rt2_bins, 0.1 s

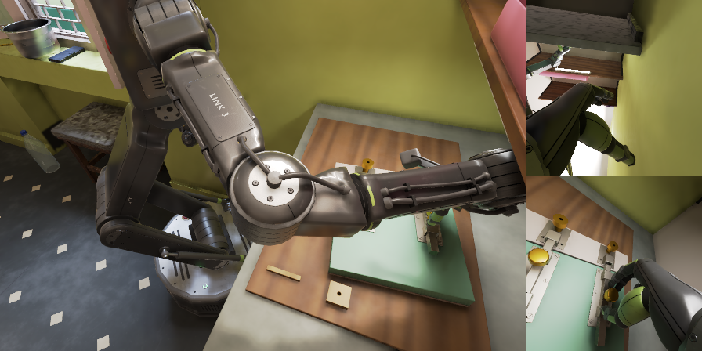R 433 -527 882, -2 -1 -100, 82 57 -2, 33, tips 15 23 124, 23 71 126, 6 71 125, -10 41 65, -21 39 59. L 227 188 798, 62 28 73, -45 89 3, 96, tips 15 12 123, 21 -106 124, 4 -106 125, -13 -107 122, -28 -104 102. Base. Camera -2 -711 1344, 24 65 -72, 92 -38 -3

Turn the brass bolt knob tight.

0 128 128 128 128 128 165 166 128 128 128 128 128 128 128 128 128 128 127 128 128 128 128 128 128 128 128 128 128 0 128 128 128 128 128 128 128 128 128 128 128 128 128 128 128 128 128 128
